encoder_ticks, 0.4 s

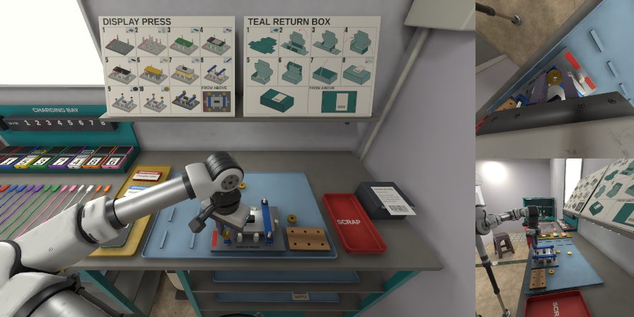R joints -75 91 78 140 79 97 143, 541 29 81, -1 0 -100, 47 88 0, 27. Torso joints 638. Base. Head 0 38. Camera 256 0 562, 79 0 -62, 0 -100 0
1192,3086,2930,3643,2949,3156,3670,27,638,0,0,2048,2048,2481

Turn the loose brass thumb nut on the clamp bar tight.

1192,3085,2930,3643,2949,3156,3675,42,638,0,0,2048,2049,2481
